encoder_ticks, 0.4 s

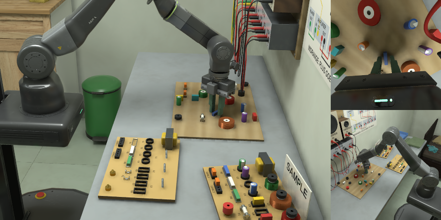R joints -12 57 70 0 54 -41, 654 58 25, 0 0 -100, 79 -61 0, 24. Torso joints 405. Base. Camera 565 -1333 735, -6 89 -46, 100 7 1
1914,2692,2840,2048,2659,1587,24,405,0,0,2048

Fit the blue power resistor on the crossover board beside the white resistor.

1914,2693,2839,2048,2661,1587,6,405,0,0,2048
